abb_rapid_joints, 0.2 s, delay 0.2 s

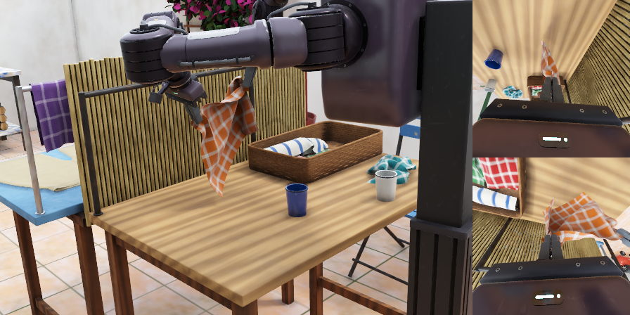R joints 130 34 -118 112 -68 7 155, 523 -130 333, 38 0 -93, -18 98 -7, 2. L joints 86 42 -81 94 -69 11 48, 544 68 267, 10 -50 -86, 99 -6 15, 2. Torso joints 795. Camera -448 1068 583, 62 -72 -29, -77 -64 -5
T_ROB_R: MoveAbsJ [129.8,34.1,-118.2,112.2,-67.7,6.8,154.7], vmax, fine, tool0;
T_ROB_R: g_MoveTo 2.1;
T_ROB_L: MoveAbsJ [86.0,41.8,-80.7,93.8,-69.0,10.7,48.1], vmax, fine, tool0;
T_ROB_L: g_MoveTo 1.8;
Set_torso [795.5];

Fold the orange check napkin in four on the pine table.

T_ROB_R: MoveAbsJ [125.6,43.2,-120.2,114.0,-57.3,5.7,136.5], vmax, fine, tool0;
T_ROB_R: g_MoveTo 3.4;
T_ROB_L: MoveAbsJ [91.2,39.9,-81.9,96.3,-71.8,7.1,50.7], vmax, fine, tool0;
T_ROB_L: g_MoveTo 0.0;
